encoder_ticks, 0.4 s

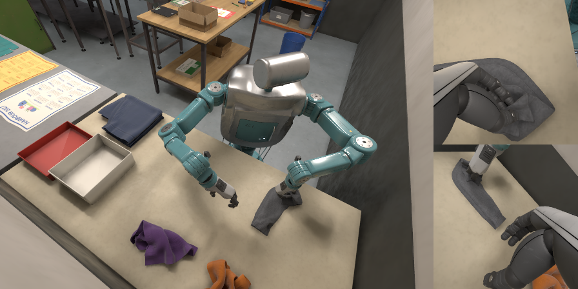R joints 92 36 -51 84 92 -86 -28, 601 -158 931, 0 0 -100, 32 95 0, 60, tips 15 9 125, 21 84 126, 4 84 125. L joints 113 28 -98 99 94 -90 -13, 498 161 840, -8 67 -74, -9 73 67, 5, tips 16 -37 124, 21 -58 125, 4 -58 125. Torso joints 155. Base. Camera 928 -207 1684, -62 0 -79, -9 99 7
3090,2458,1466,3002,3095,1074,1732,60,15,9,125,21,84,126,4,84,125,3332,2371,934,3171,3117,1027,1898,5,16,-37,124,21,-58,125,4,-58,125,155,0,0,2048

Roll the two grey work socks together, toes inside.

3090,2458,1466,3002,3095,1074,1733,60,15,10,125,21,83,126,4,83,125,3336,2374,938,3171,3122,1021,1895,20,15,-28,125,21,-66,125,4,-66,125,155,0,0,2048
